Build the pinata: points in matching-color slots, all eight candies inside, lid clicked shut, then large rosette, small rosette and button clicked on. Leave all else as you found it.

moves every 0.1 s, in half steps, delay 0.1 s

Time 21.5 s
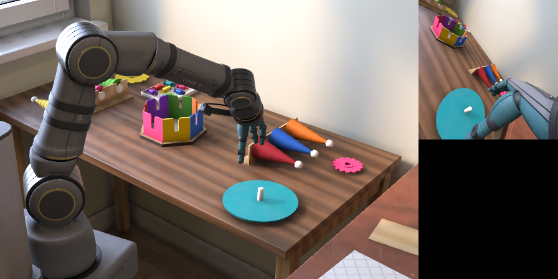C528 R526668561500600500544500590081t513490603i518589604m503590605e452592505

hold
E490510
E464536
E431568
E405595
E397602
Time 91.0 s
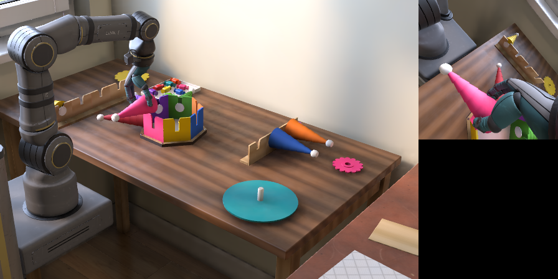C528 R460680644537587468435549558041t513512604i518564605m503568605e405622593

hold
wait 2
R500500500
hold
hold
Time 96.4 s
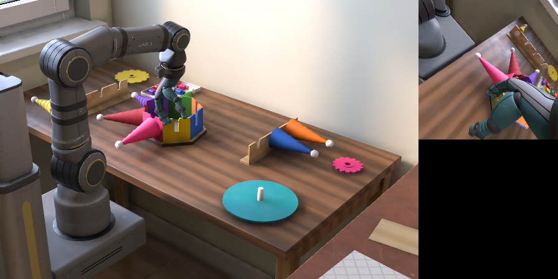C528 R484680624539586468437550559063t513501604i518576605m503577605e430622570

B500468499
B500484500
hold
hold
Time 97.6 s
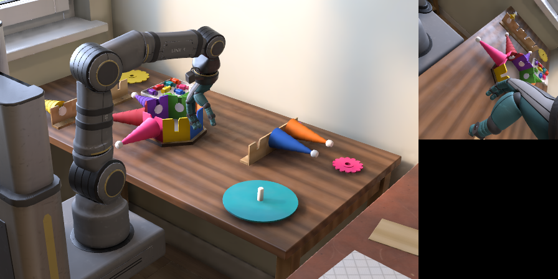C528 R501680618531589466444546569063t513501604i518576605m503577605e445622566

R623502553523574513500
R625504554526574509500
R625504554525576507500
R623504553526576502500
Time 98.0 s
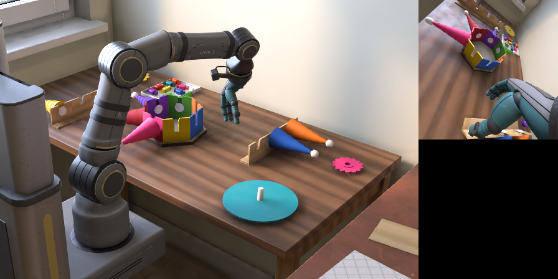C528 R522681627509595469478532592063t513501604i518576605m503577605e457626579

R623502553527576501500
R621502552527574498500
R621502552526574495500
R621504552526574492500
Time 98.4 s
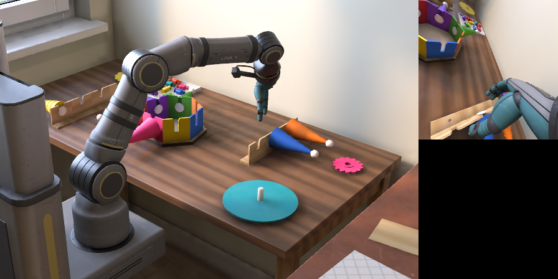C528 R538681635498598479513521597063t513501604i518576605m503577605e468632586

R615504550526572489500
R607506548523568490500
R584510538520554490500
R561514529513540492500
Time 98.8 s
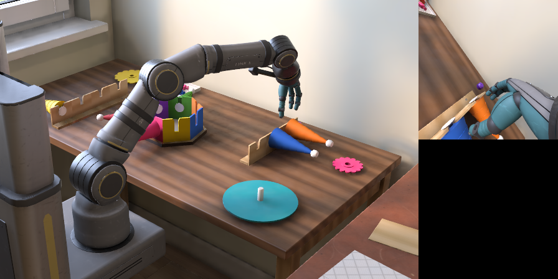C528 R559682644497600495555506583063t513501604i518576605m503577605e476640592

R535514517508522493500
R518510509
R508506503
hold
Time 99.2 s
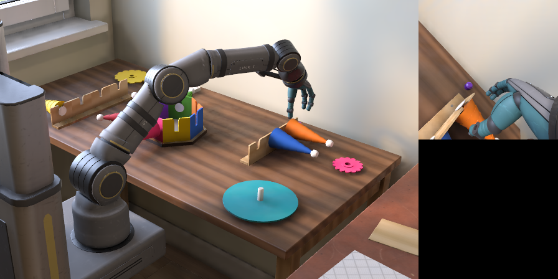C528 R565685647500600500565501576063t513501604i518576605m503577605e479644594

R500500500
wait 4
R498500499
hold
hold
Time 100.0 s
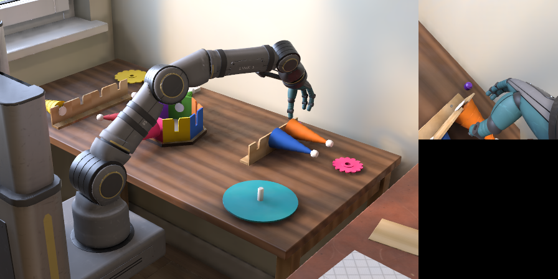C528 R565685648500600500566500576063t513501604i518576605m503577605e479643595

hold
R500514500
R500530500502502501500
R497554500
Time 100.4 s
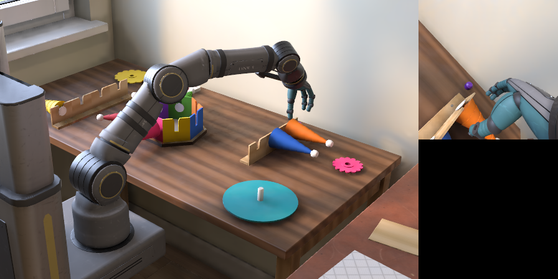C528 R565686647500600500565500576063t513501604i518576605m503577605e479643594

R497570500t500503500i500497500m500497500
R497570500t500506500i500494500m500495500
R500558500m500495500
R500534500t500505500i500494500m500495500
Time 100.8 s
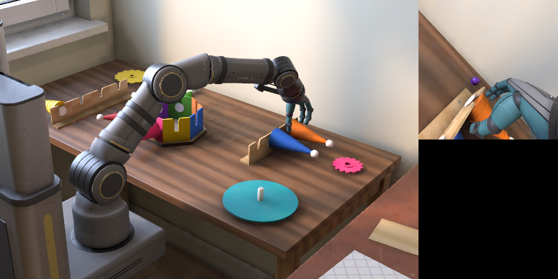C528 R565696648499600500566500575055t513505604i518572605m503574605e478643595

Rt500505500i500495500m500495500
R500506500t500505500i500499500m500495500
Rt500505500m500495500
Rt500499500m500495500
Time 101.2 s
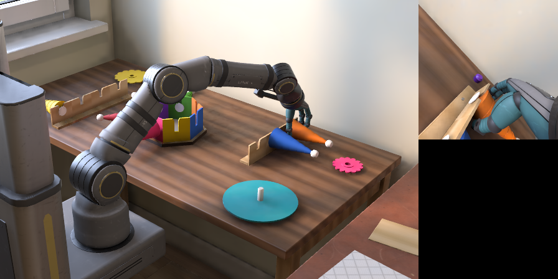C528 R565700648500600500566500575047t513510604i518570605m503568605e478643595

Rt500501500m501500500
Rt501508500i500494500m500498500
Rt501517498i499489499m500496499
Rt502522496i499486498m500493498
hold
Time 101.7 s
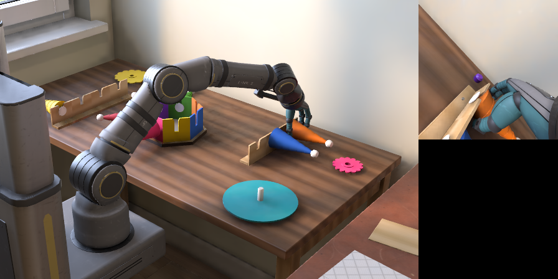C528 R565700648500600500566500575044t513511605i518569605m503567605e479643595

Rt502521496i500485498m500492498
R500498500
hold
hold
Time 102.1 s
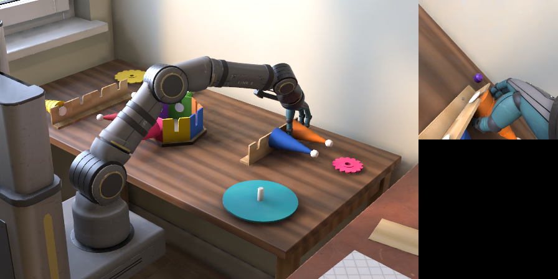C528 R565700648500600500566500575042t512512604i518568605m503566605e479643595

R500490500
R501478498
R501466498
R501460498
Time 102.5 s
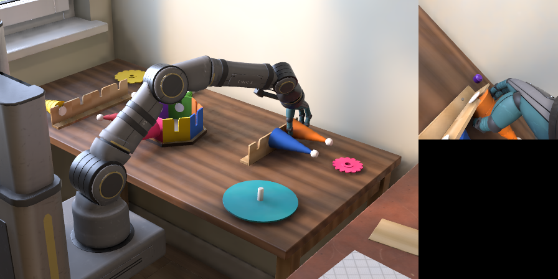C528 R565699648500600500566500575042t512512604i518568605m503565605e478643595

R500454500
R500446500
R493426502500498500500
R482412507499492502500
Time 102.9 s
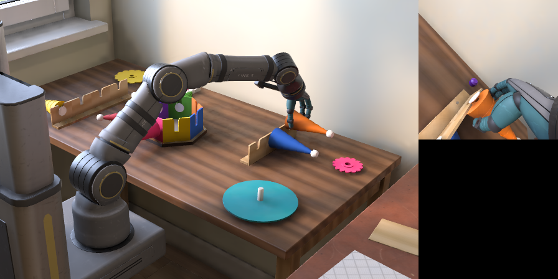C528 R565692648500600500566500575042t513512605i518568605m503565605e478643594

R454422521496476502500
R422446534492458504500
R389474551488440506500e468480506
R367488560485430506500e462480511
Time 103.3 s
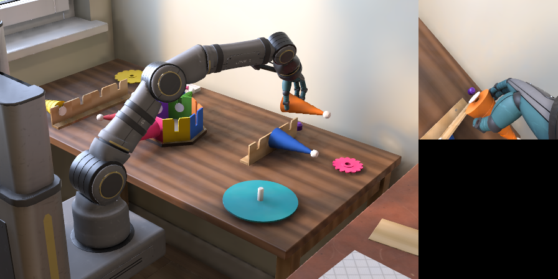C528 R561680649499600499561501579042t513512605i518568605m503565605e477641594

R355496566484424508500
R349498566484420505500
R346500567482420504500
R346498567483420502500
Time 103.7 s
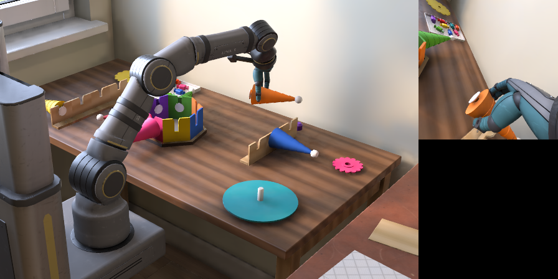C528 R540678659498600490527510596042t513512605i518568605m503565605e471638595

R350500565483424500500
R362502559484428498500
R389510547488442499500
R420518532491458498500
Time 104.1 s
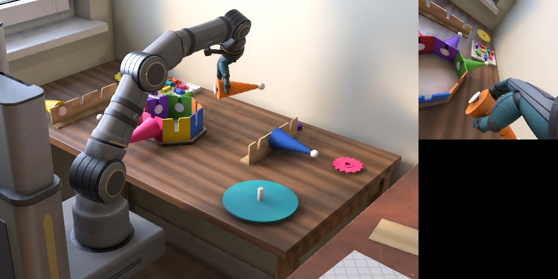C528 R516678669504598481483519597042t513512605i518568605m503565605e466638599

R456518519
R478514509497490500500
R495508504
R500504500
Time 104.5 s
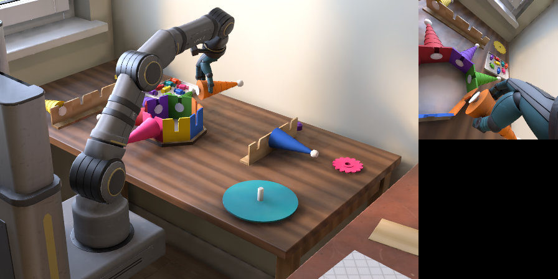C528 R502680675510597478462524589042t513512605i518568605m503565605e463638602

hold
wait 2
R500508497501498498500
R497516498
R495524496
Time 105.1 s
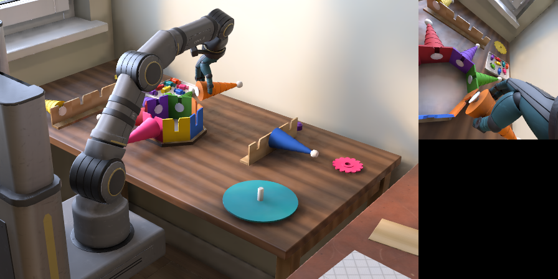C528 R502681675510597478461524589042t513512605i518568605m503565605e463638602

R492526497501500498500
R495526496
R497528498
R501532498
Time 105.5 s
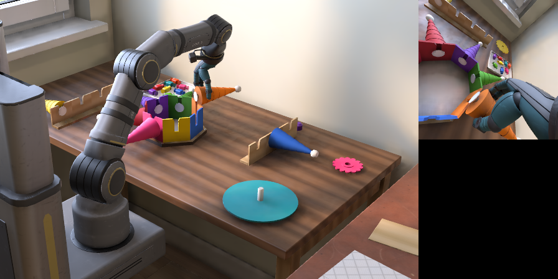C528 R501685674511597478461524589042t513512605i518568605m503565605e462637600

R502536501
R500544500
R500552500
R501550498
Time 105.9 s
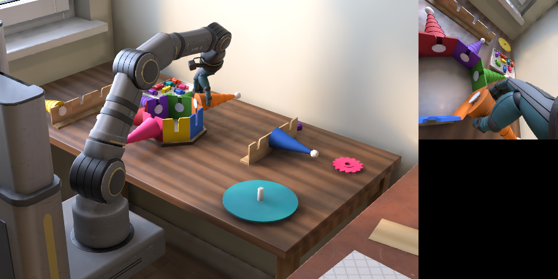C528 R501691674511597479461524589042t513512605i518568605m503565605e462637600

R501540498
hold
R500510500
hold
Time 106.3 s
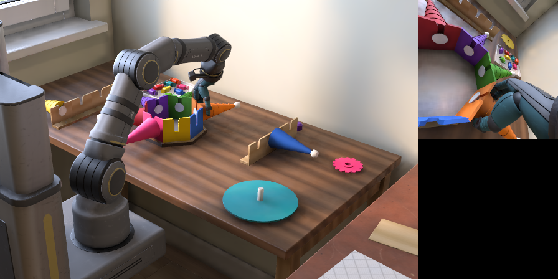C528 R501698674511597478461524589042t513512605i518568605m503565605e462637601

hold
Rt500511499i500493500m500497500
R500498500t500501500i500500501m500500501
Rt500499500i500501500m500501500
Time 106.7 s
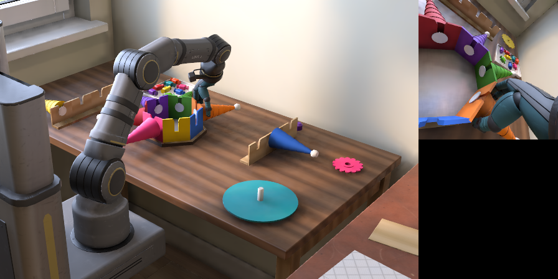C528 R501698674511597479461524589042t513512605i518568605m503565605e462637601

Rt500499500i500501500m500501500
Rt500498500i500502499m500502499
Rt500498500i500502500m500503500
Rt501491500i500508500m500508500
Rt501492500i500507500m500508500
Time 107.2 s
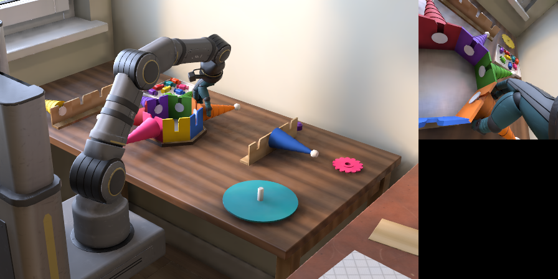C528 R501698674511597479461524589049t512509605i518571605m503569605e462637601

R502494501t500495500i500504500
R500482503t500499500
R498460506
R497430508
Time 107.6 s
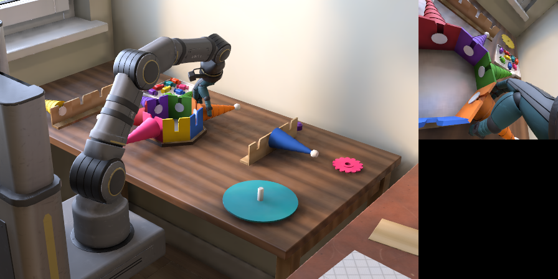C528 R501698675511597479461524589062t513502605i518577605m503576605e462637601

R504412501502504501500
R521412486503514502500
R548430463506528502500
R576458440509546504500
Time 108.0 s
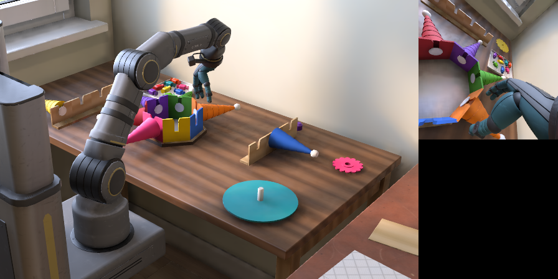C528 R502686675511597479463523590062t513502605i518577605m503576605e462637600

R599482422512558504500e498472456
R612498409515568504500e497474455
R617502405514570501500e498476456
R619504402516572499500e501482458
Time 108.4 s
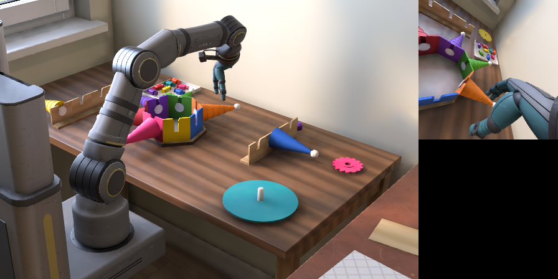C528 R515681664503598483490517598062t513502605i518577605m503576605e462633594

R619502402516572499500
R619504402515574496500
R615504404514572495500
R609506409512568494500
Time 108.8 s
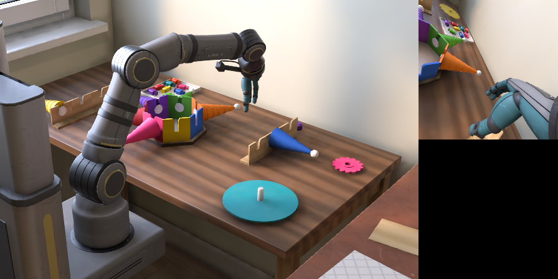C528 R534681649498600492530508595062t513502605i518577605m503576605e463630587

R595510421512558494500
R571514443509544494500
R546516462505528496500
R525514481
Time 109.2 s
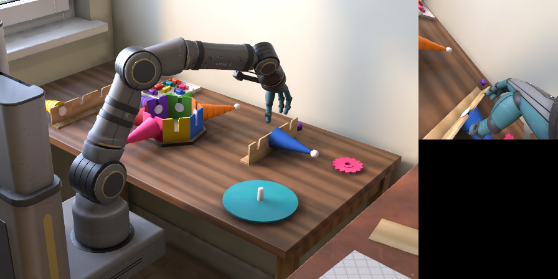C528 R550683636499600499561501580062t513502605i518577605m503576605e464630585

hold
hold
R500502500
hold
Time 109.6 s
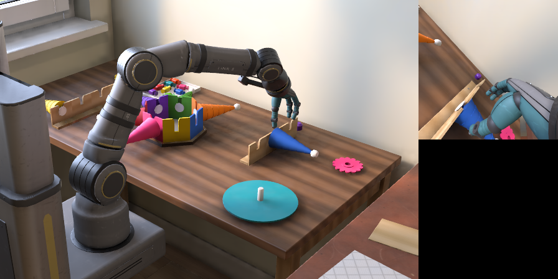C528 R553685633499600500565500576062t513502605i518577605m503576605e465630585

hold
hold
R500514500
R499530502500502500500
R499556502
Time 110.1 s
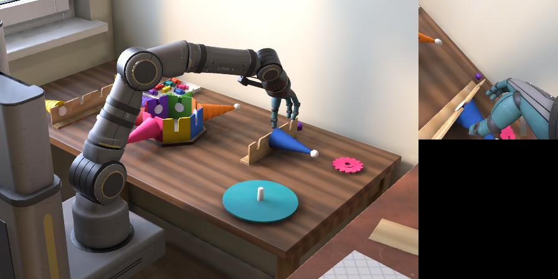C528 R553685633500600500565500576062t513502605i518577605m503576605e465630585

R499572502500502497500t500501500i500498500m500497500
R500572500t500504500i500496500m500495500
R501558498i500496500
R500536500500500500500t500504500i500496500m500495500
